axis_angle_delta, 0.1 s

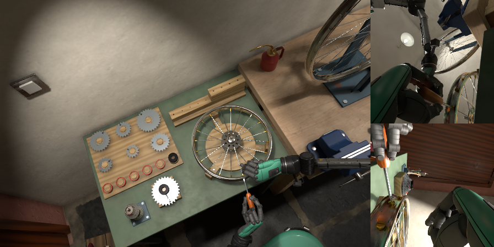R 554 -23 147, 83 36 -42, -24 92 31, 0, tips 21 44 80, 17 48 124, 6 44 75, -10 40 66, -23 39 60. L 445 20 56, 90 -39 21, 44 70 -56, 11, tips 14 -32 124, 23 -59 126, 6 -57 125, -10 -43 56, -22 -42 50. Base. Camera 387 207 1181, 39 -13 -91, -54 -83 -11

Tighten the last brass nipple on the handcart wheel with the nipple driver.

right thumb: 0.0 0.0 0.0; index: 0.0 0.0 0.0; middle: 0.0 0.0 0.0; ring: 0.0 0.0 0.1; little: 0.0 0.0 0.0
left position: 0.0 0.0 0.1; rotation: 0.90 -0.34 0.28 8.0; gripper: 0.0; thumb: 0.2 -2.0 -0.7; index: -0.2 1.4 -0.5; middle: 0.1 0.5 -0.2; ring: 0.0 0.0 0.0; little: 0.0 0.0 0.0
base: 0.0 0.0 0.0
